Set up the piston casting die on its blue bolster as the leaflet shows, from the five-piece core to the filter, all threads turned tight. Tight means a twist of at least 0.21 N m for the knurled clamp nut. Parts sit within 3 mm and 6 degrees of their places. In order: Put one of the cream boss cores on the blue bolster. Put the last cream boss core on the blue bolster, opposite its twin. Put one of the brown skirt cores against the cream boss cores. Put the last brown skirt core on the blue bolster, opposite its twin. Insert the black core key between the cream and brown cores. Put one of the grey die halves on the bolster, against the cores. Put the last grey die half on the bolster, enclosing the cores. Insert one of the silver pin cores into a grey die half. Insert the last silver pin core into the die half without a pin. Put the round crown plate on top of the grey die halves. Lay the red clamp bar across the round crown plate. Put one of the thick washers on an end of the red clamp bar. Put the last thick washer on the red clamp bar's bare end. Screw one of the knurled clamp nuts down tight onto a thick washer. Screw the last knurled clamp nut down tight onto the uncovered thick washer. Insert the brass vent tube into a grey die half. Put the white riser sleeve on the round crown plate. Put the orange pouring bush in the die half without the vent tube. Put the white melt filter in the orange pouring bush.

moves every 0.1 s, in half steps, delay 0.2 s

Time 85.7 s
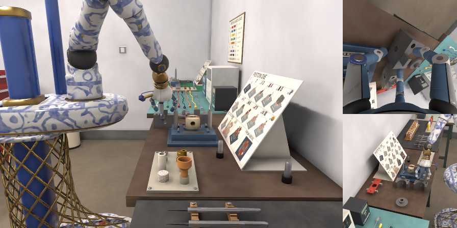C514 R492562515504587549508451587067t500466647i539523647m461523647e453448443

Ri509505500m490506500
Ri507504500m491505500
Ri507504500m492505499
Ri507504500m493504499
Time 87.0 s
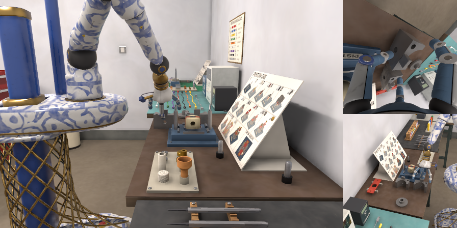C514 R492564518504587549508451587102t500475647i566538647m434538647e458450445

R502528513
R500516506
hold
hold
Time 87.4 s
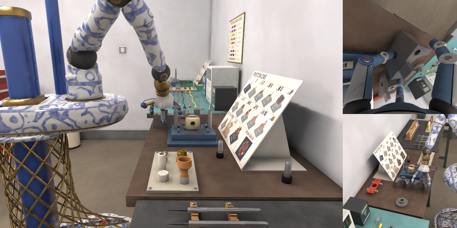C514 R493571521504587550508450586102t500475647i566538647m434538647e464453448

hold
Rt500506500i496498500m504498500
hold
Rt500506500i496498500m504498500
Rt500506500i497498500m504498500
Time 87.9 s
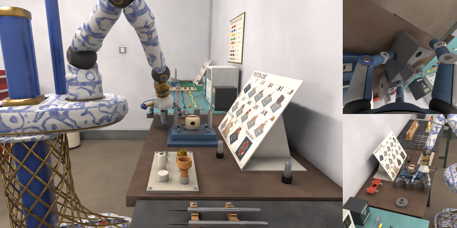C514 R493571521504587549508450586097t500478647i564537647m436537647e465453449

Rt500506500i497498500m504498500
Rt500506500i497498500m504498500
Rt500506500i497498500m504498500
Rt500501500i501501500m504498500
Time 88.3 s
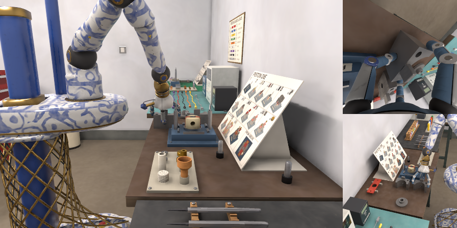C514 R493571521504587549508450586085t500486647i560535647m441534647e465453449

Rt500507496i491495501m508495501
Rt500518488i472484500m527484500
Rt500528481i454474494m544475494
Rt500530478i451473491m548474490
Rt500529479i451475491
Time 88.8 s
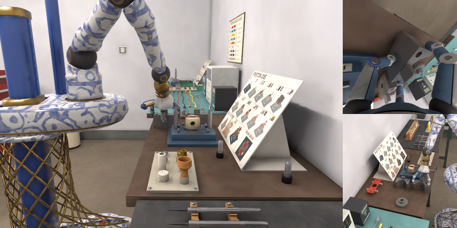C514 R493572521504587550508450586078t500489646i558532647m444531647e465453448

Rt500528480m548477491
Ri451477491
hold
hold
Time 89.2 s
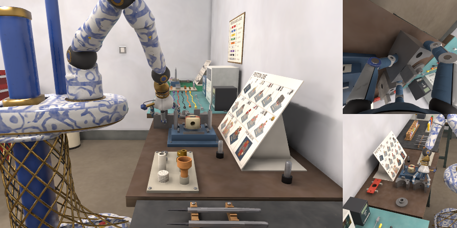C514 R493572521504586550508450586076t500490645i557530647m444530647e465454448

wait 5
Rt500527481i451478492m548478491
hold
R500494500
hold
hold
Ri450479491m548479490
hold
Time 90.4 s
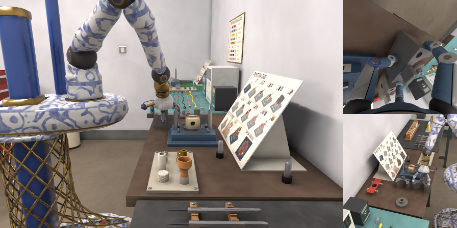C514 R493571521504587550508450586076t500490645i557530647m444530647e465454448

R498492499
R498484499t500526482m549479490
R500472497
R500458497
R498450499t500527480i452476491m547476490
R498444496
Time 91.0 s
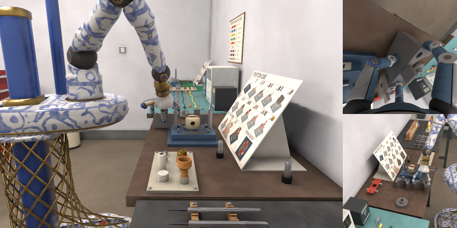C514 R493569521504587549508451587074t500491645i557529647m444528647e462451449

R500452494t500520486i450481490m550481489
R500470497i450484490m550484489
hold
Ri450485490m550485489
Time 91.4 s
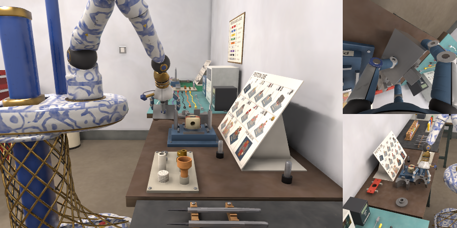C514 R493561521504587549508451587068t500496642i557524648m444523647e456447448

Rt500521484i452481491m548482490
R497486497
R500474497
R500456497501500498500
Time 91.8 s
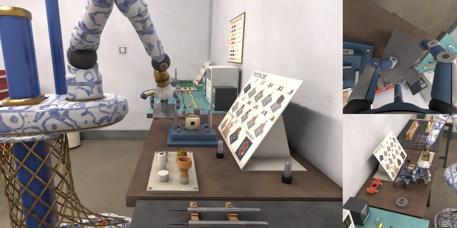C514 R493561521504587549508451587068t500496642i557524648m444523647e456447447

R501430496504500498500
R501412490507498498500
R510402474511498499500
R521404457517498499500
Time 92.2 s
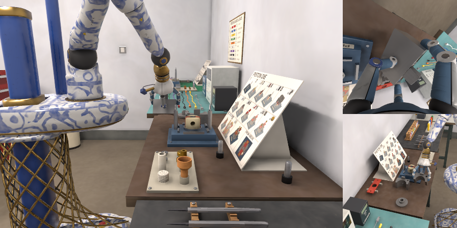C514 R493551521504587550507450586068t500496642i557523648m444523647e447443445

R534418437520498499500
R541438419523496498500
R549462407523496498500
R553482400523498498500
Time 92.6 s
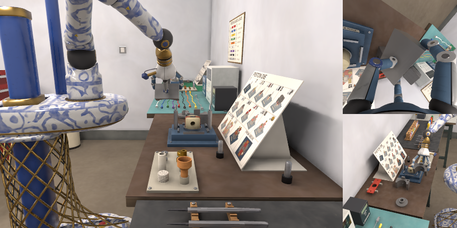C514 R498534511504581558505442581068t500496642i557523648m444523647e434449432

R554494398523498498500
R555496397523496498500
R555504400521496500500
R554508404520498499500
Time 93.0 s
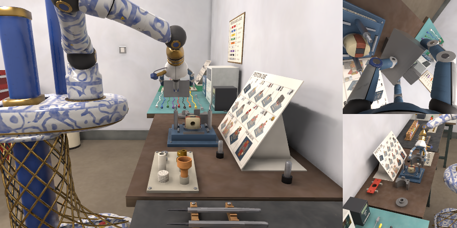C514 R509531491503571571503429571068t500495643i557522648m444522647e434466422

R547520416517498499500
R536532431517498499500t500522483i452485491
R521552457514498499500
R510566482510500501500i452484491
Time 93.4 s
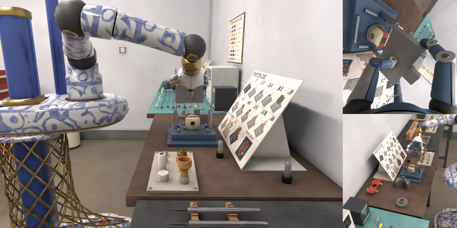C514 R520534472502560580501420560067t500495643i557521648m444521647e441482418

R503576505506500500500
R500576518
R497558524
R497534521
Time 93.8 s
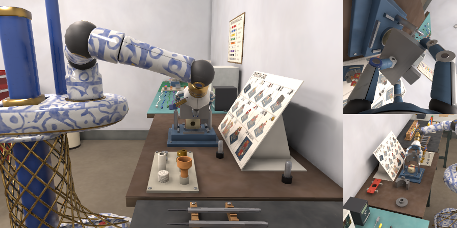C514 R522549469501554584500416554067t500495643i557520648m444521647e445494418

R498512511
hold
hold
hold
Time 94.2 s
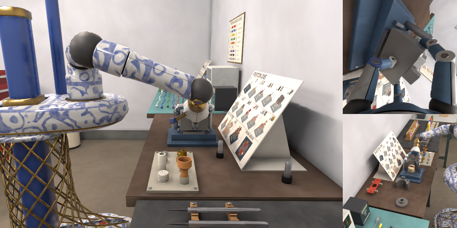C514 R523558473502555584500416555067t500495643i557520648m444520648e446497418

R499490507502500501500
R500490516
R498494514502500501500
R497498503
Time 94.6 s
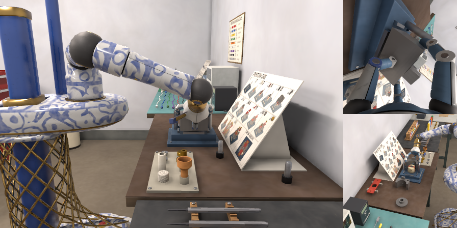C514 R523557474501554584500416554067t500494643i557520648m444520648e446497418

R498500496
R498502496
R498504499
R498506499e498512499
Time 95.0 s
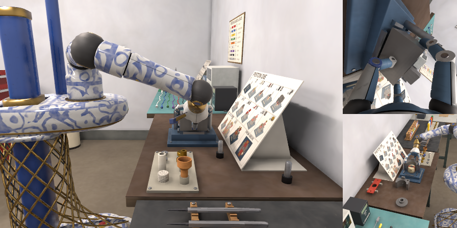C514 R523559475501554584501416554067t500494643i557520648m444520648e446498418

R498504499
R497504497
hold
hold
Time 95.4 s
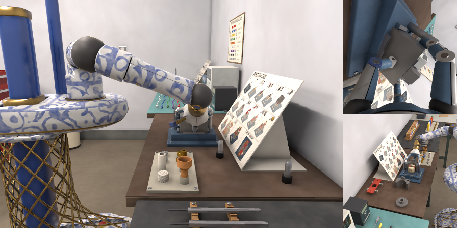C514 R523561475501554584501416554067t500495643i557520648m444520648e446500418

hold
R498498499t500495506i508504500m491505500
Rt500498505i509505500m490506500
R498498499t500500505i510506500m488507499
R499506502t500497503i509506499m489506498
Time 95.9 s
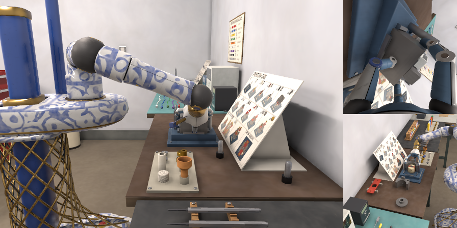C514 R523561475501554584501416554071t500494645i559521648m442522648e446500418

Rt500497501i507504499m493504499
Rt500495499i503502500
Rt500493498m499500501
Rt500491498
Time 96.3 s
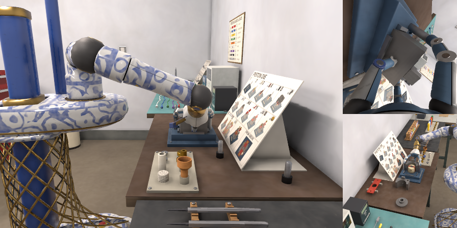C514 R522562475501554584501416554089t500494647i570528648m429529647e446500418

Rt500490500m501499501
Rt500490503
Rt500493506m501500500
Rt500502504
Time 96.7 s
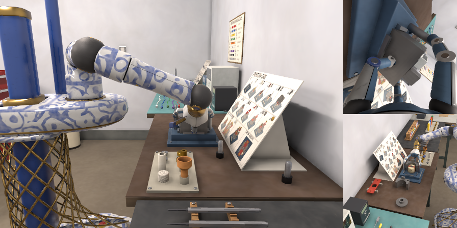C514 R522561475501554584501416554091t500491642i570528648m429529648e446500418

Rt500509501
R500502497t500509501
R501496490t500504502
R500492479t500496502
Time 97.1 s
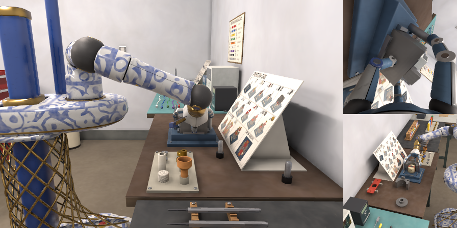C514 R522562475501554584501416554087t500496645i570528648m430529648e446500418

R500492473t500492500
R499490470t500491498
R499486467t500491497
R501476469t500499499i498503500m501503500
